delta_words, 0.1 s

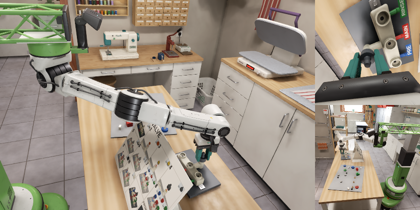R 248 693 690, 0 100 0, -98 0 -22, 35. Base. Camera 769, 4 53 85, 100 -7 0

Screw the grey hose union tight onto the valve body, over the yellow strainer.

R away 1 cw 29 close 35 B500500500
